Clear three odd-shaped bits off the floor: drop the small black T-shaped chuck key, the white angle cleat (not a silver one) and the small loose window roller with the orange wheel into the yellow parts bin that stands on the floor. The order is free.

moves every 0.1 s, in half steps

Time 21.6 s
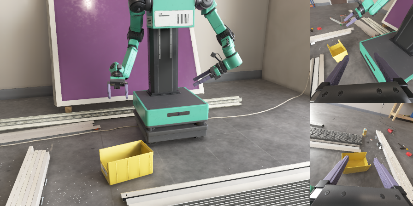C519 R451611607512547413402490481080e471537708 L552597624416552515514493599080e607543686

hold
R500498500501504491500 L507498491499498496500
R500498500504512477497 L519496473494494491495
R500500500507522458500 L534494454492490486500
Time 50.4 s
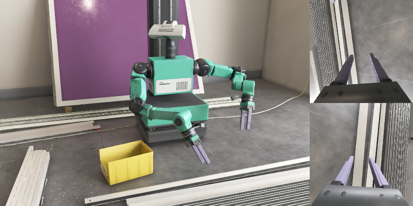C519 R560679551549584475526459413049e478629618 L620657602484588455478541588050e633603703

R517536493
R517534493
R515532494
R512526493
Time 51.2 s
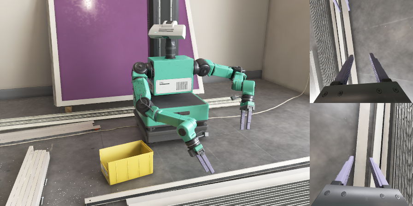C519 R565689549549583475525459412049e486628618 L620657602484588455478541588050e633603703

R504506499
R509516496500498500500
R513518495
R512516493500500500495
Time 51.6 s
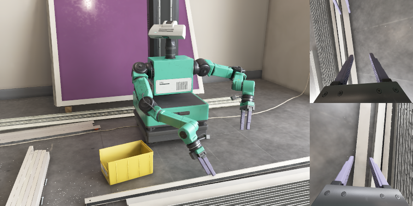C519 R567692548549584476525460412049e490627618 L620657602484588455478541588050e633603703

R509514496
R507510497498500501493
R506508498
R504506499
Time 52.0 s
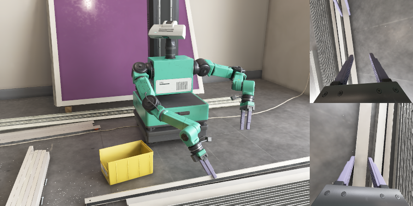C519 R568695547549584475526459412042e495625619 L620657602484588455478541588050e633603703

hold
hold
R500498500500500500460
R500498500500500500460
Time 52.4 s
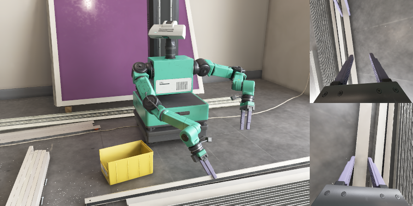C519 R568695547549584476526459412040e496625619 L620657602484588455478541588050e633603703

R500498500499500498490
R498494501499500498490
R498490501500500500490
R499482503
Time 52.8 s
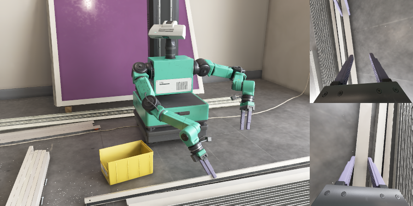C519 R568694547549584476526459412039e495626619 L620658602484588455478541588050e633603703

R500474504
R500464504499500498500
R498456507e471502492
R498454507e473500491
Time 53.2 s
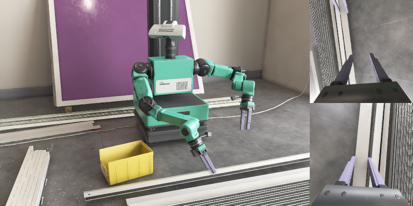C519 R568687548549584475525460412038e490627618 L620657602484588455478541588050e633603703

R498458507e478500494
R498464507e484500493
R500472504e488498496
R501482502
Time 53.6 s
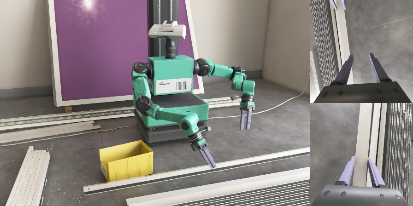C519 R568682550549584476525460412038e486626617 L620657602484588455478541588050e633603703

hold
hold
hold
hold
R492484497496500501500
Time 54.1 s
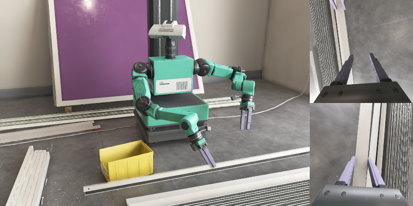C519 R567681550549584476526459412038e486626617 L620657602484588455478541588050e633603703

R482472492494498502500
R471458488493498505500
R464448484491496506500
R455436479488498509500
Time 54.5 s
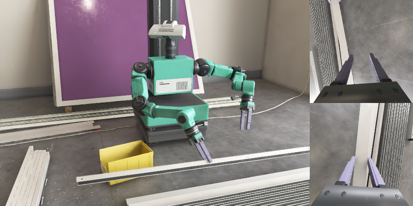C519 R561672547545585472530456415038e481625615 L620657602484588455478541588050e633603703

R447428476485496510500
R440416474483496511500
R438410473483494511500e455472484
R438406473485496510500e458466482
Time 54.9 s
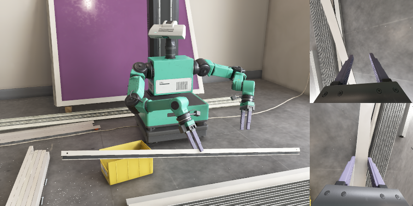C519 R548655541539585464538449423038e472621612 L620657602484588455478541588050e633603703

R440404472485496510500e466464484
R442402473483498511500e471464486
R443400475483496511500e473462487
R444400477483496511500e478462487
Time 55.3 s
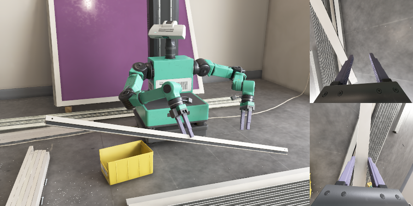C519 R535635536532584456546445430038e465613609 L620657602484588455478541588050e633603703

R444400477485496510500e480460488
R443400475483498511500e483458490
R445398475483498511500e486456491
R445398475481498512500
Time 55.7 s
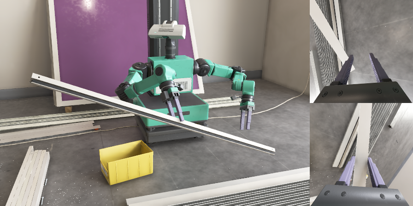C519 R523614531526581447554443438038e461604607 L620657602484588455478541588050e633603703

R445400476483496511500
R445400476483496511500
R444400477481498512500
R443400475479498513500
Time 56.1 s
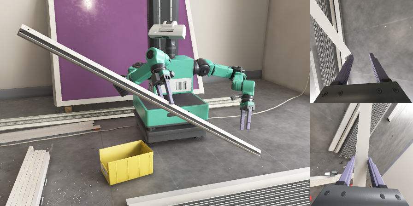C519 R511594526520576439563442448038e459594606 L620657602484588455478541588050e633603703

R443402475479496513500
R443402475478496511500
R442402473477496511500e491456504
R441402472477496513500e495452504
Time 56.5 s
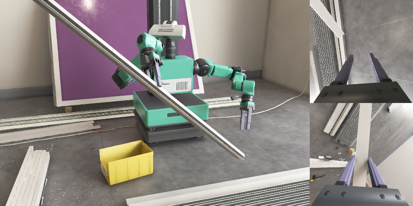C519 R499574520515569429572443460038e458585606 L620657602484588455478541588050e633603703

R442404473478496515500e497456508
R442408473475496514500
R442414473475496514500
R444420473475494514500
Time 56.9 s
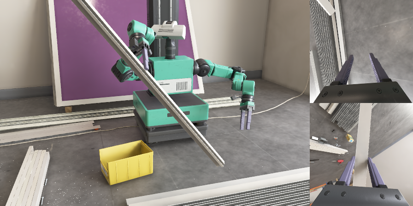C519 R486555514511559420581448472038e458575608 L620657602484588455478541588050e633603703

R447424474475494514500
R447432476475494514500
R449440475475494514500
R449448475477494513500
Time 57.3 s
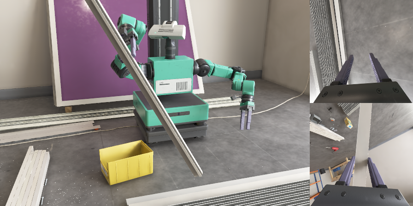C519 R474542509508546412588455485038e458570609 L620657602484588455478541588050e633603703

R450452477477494513500
R451460481476494516500
R451468481476494516500
R453476480478494515500
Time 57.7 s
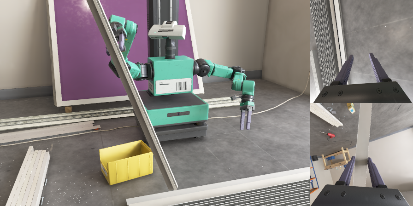C519 R463535504508533406594466496038e455569611 L620657602484588455478541588050e633603703

R453480484477494513500
R455488485477492513500
R454496486480492514500e464520512
R455504490481492516500e462524513
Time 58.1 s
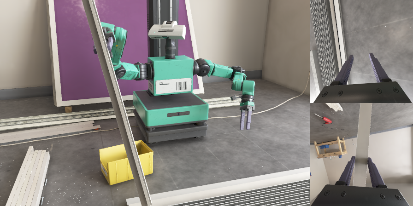C519 R453534500510518402597478506038e448574612 L620657602484588455478541588050e633603703

R455510494481494516500
R457518495480494514500
R458522497480492514500
R460528497482492514500
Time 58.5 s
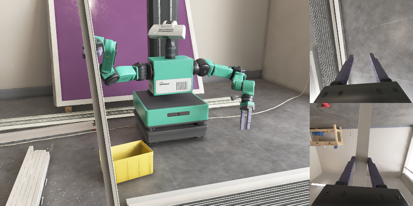C519 R444539499514504401599492513038e439582616 L620657602484588455478541588050e633603703

R466532496485494512500
R478538494491496510500
R487542490497498508500
R496536489
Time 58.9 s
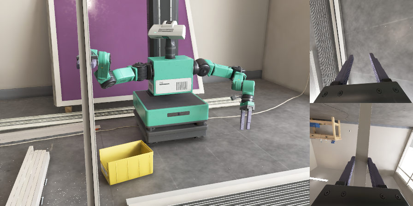C519 R439549497516499401599500516038e435587619 L620657602484588455478541588050e633603703

R499524492
R501510497
hold
hold
hold
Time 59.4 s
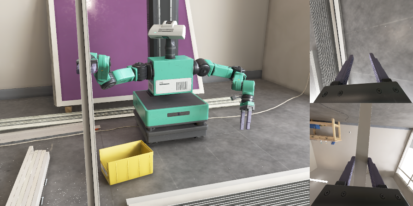C519 R439552496516500401599500516038e435588619 L620657602484588455478541588050e633603703

hold
hold
R503492503
hold
R501492504
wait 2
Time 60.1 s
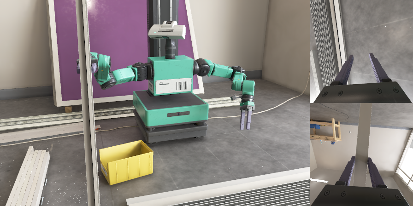C519 R439551496516500401599500516038e435588620 L620657602484588455478541588050e633603703

hold
R502502499500500500500
R501510497
R503516497503500501500
R503516497504500500500
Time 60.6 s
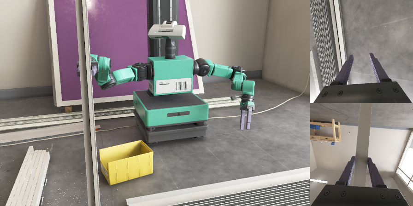C519 R439554495516501401599500516038e435589620 L620657602484588455478541589050e633603703

R503516497
R501514497
R496510501498498501500
R491502510503496501500
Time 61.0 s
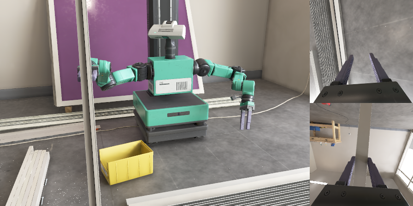C519 R440559494517502401599500517038e434590620 L620657602484588455478541589050e633603703

R484494519503494501500
R479492523500492500500
R477492529500490500500
R473492534503488501500
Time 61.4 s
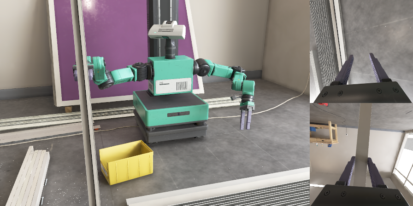C519 R435559499523504403597499523038e431589623 L620657602484588455478541588050e633603703

R467492541501488502500
R464492544498488501500
R463494549500488500500
R462496552502488499500
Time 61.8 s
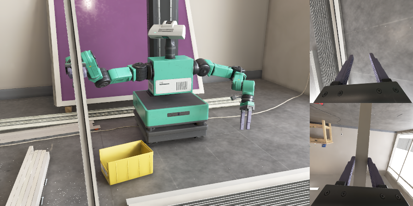C519 R428558508532505405595500532038e425588630 L620657602484588455478541588050e633603703

R460494552500490500500
R460494552498490501500
R465494548501492502500
R472494543503496501500
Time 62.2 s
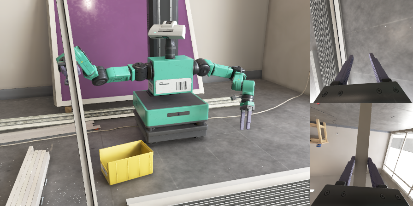C519 R420558519539505408592500539038e421587637 L620657602484588455478541588050e633603703

R476490537503498501500
R478488537501496502500
R478490537503496501500
R478488537503498501500
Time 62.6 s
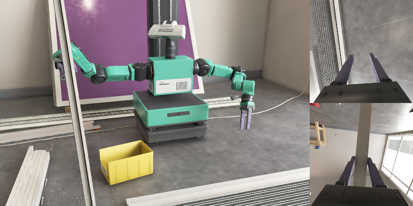C519 R415557527542508409591500542038e419585641 L620657602484588455478541588050e633603703

R480486536
R482488535501498502500
R483488533503498501500
R485488532503498503500
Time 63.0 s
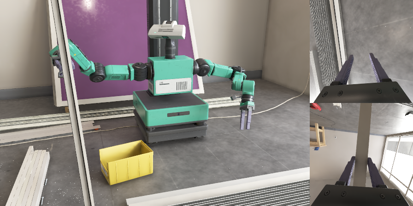C519 R411556535543512410590499543038e418584645 L620657602485588455478541588050e633603703

R485486532501500502500
R486486529503500501500
R490486528504500500500
R491486525503502503500
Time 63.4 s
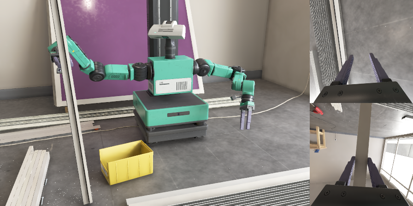C519 R408554541543516411590499543038e417583647 L620657602485588455478541588050e633603703

R490486523501502504500
R492484523503502503500
R493484520503502501500
R494486522503502501500
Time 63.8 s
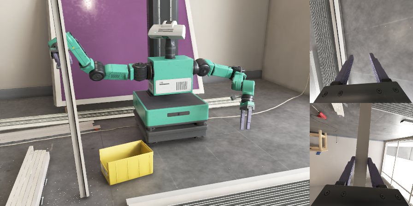C519 R406552546541521411591499542038e417583648 L620657602485588455478541588050e633603703

R490488530501502502500
R485490543500504500500e489500539
R481492550e489498549
R479496556500502500500
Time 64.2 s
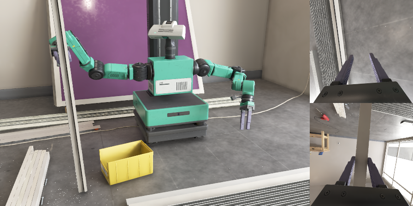C519 R403551554539522410592499539038e415582656 L620657602485588455478541588050e633603703

R481496559501502502500
R481496559
R480494558498502501500
R480494558500504500500
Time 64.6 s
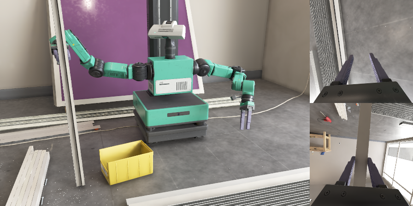C519 R398552566537522410593500538038e414582667 L620657602485588455478541588050e633603703

R482494557500504500500
R482496557
R482496557498502501500
R482494557500504500500
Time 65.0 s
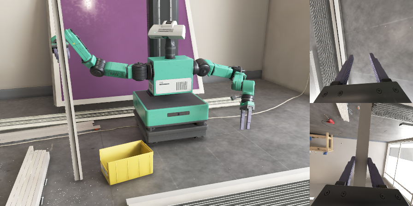C519 R394552578535522409593500536038e415583675 L620657602485588455478541588050e633603703

R484494558500504500500
R484494558497504499500
R483494556497504499500
R485496555500504500500
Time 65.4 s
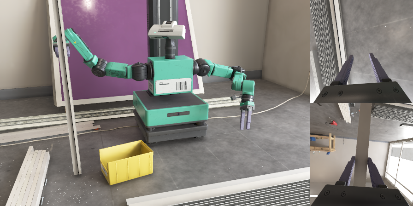C519 R390552591532522408595500533038e416585682 L620657602485588455478541588050e633603703

R488496550500504500500
R489494543
R492494533497502499500
R494496524
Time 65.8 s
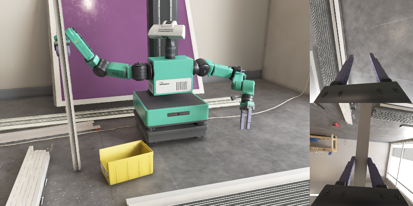C519 R388552600530523407595499530038e417586687 L620657602485588455478541588050e633603703

R497496514
hold
hold
hold
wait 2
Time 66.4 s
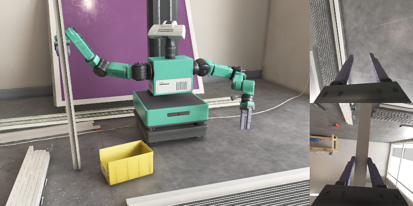C519 R387552602530523407595499530038e417586687 L620657602485588455478541588050e633603703

hold
R502496499
hold
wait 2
R503482501
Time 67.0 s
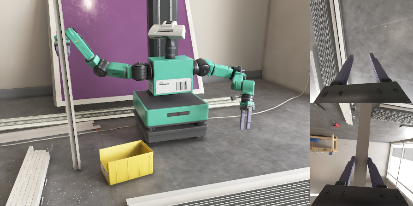C519 R388552601530523407595499530038e417586687 L620657602485588455478541588050e633603703

R502470499
R503460497496500500500
R504452494
R506444487
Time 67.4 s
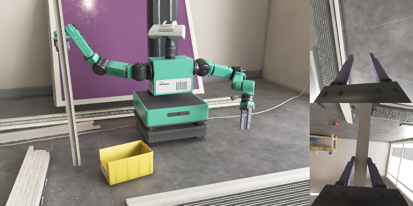C519 R388545600530523407595499530038e417582683 L620657602485588455478541588050e633603703

R510446477
R516456455e497468471
R524464435494498500500
R529472422
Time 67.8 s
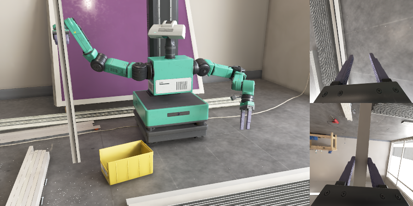C519 R391536591530522407595500531038e416575676 L620657602485588455478541588050e633603703

R533478416497498499500
R531484417497496497500
R528490420493496498500e502494456
R525496428490496497500e501498465
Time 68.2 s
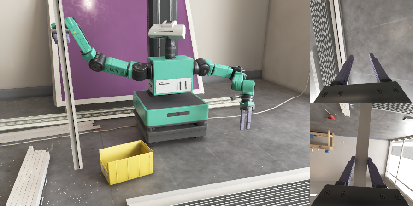C519 R397534572533520408594500533038e416573665 L620657602485588455478541588050e633603703

R524500435492496497500
R522504442492498497500
R519506445492498497500
R517506450490496496500
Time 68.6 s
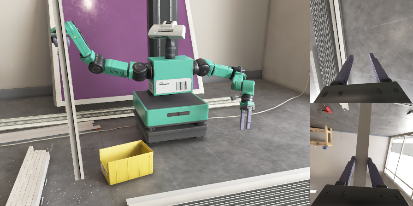C519 R402535558535513407593500535038e416575658 L620657602485588455478541588050e633603703

R514512454490496496500
R512512459490496496500
R511516461490496496500
R509522464489496494500
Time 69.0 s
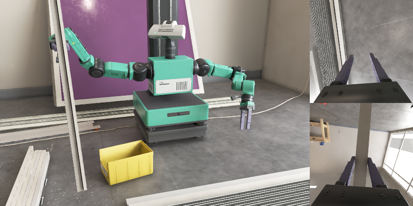C519 R404539547538504408592500538038e416579652 L620657602485588455478541588050e633603703

R507524469489498494500
R505528474490498496500
R504532477490498496500
R504534477492498497500
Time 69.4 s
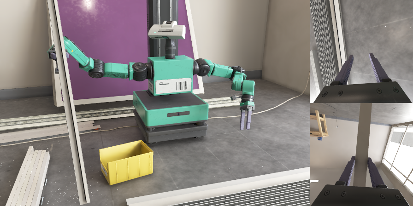C519 R405546540540493409592500540038e416581653 L620657602485588455478541588050e633603703

R504534477497498497500
R509532479
R512530480503498501500
R509524486
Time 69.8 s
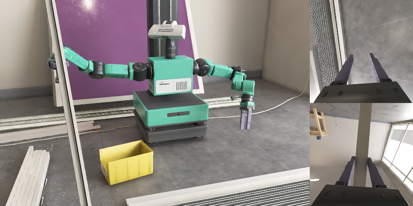C519 R406554535541491409591500541038e416582650 L620657602485588455478541588050e633603703

R507516491503500501500
R505502496
hold
hold
